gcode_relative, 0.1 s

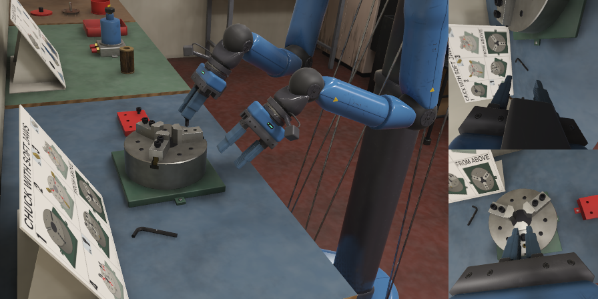R 526 1 177, 57 4 -82, 6 -100 0, 15. L 473 218 167, 71 0 -70, -69 14 -71, 48. Base. Camera 783 1073 685, -28 -83 -49, -96 29 6

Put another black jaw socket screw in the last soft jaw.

T1 G91 G1 X1.3 Y1.3 Z-0.5 A-0.1 B0.1 C0.3 S0.3
